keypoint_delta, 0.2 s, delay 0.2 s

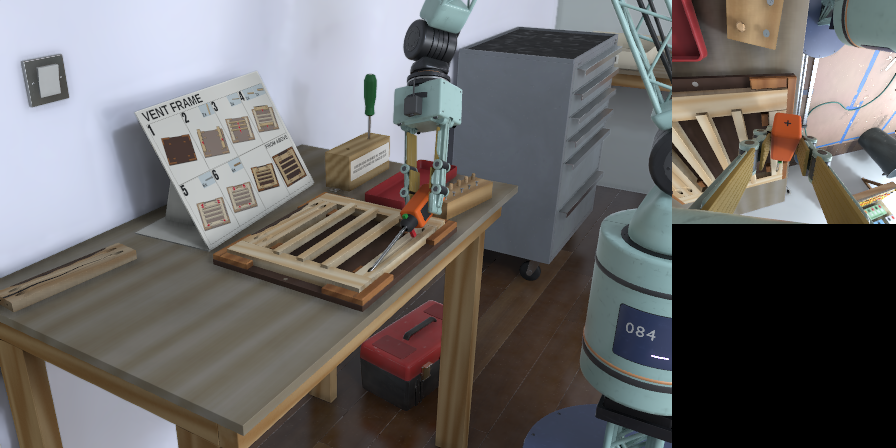R 171 538 1319, -7 84 -54, 75 -31 -58, 41. Camera 627, 0 40 91, 100 1 0

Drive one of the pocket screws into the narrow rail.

R514491524509497492494501502
